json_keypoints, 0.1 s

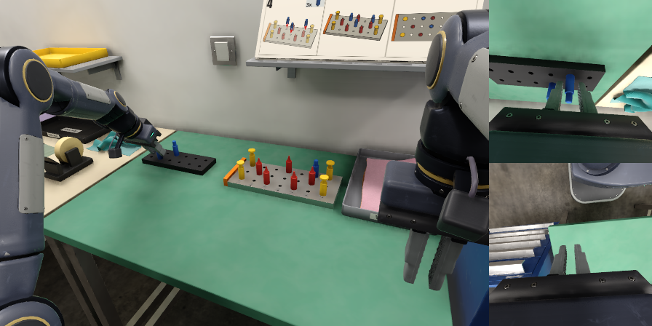R 285 -253 172, 0 0 -100, 0 100 0, 13. L 620 427 46, 57 0 -82, 0 100 0, 26. Base. Camera 4 -190 451, 77 40 -49, 43 -90 -7
{"right": {"points": [284.9, -253.5, 292.2, 284.9, -269.7, 172.2, 285.0, -236.6, 172.3]}, "left": {"points": [551.0, 427.1, 144.3, 619.6, 449.7, 45.8, 619.6, 404.2, 45.9]}, "base": [0.0, 0.0, 0.000]}

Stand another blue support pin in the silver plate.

{"left": {"points": [554.0, 426.5, 138.9, 622.6, 449.3, 40.5, 622.6, 403.8, 40.4]}, "base": [0.0, -0.2, 0.000]}
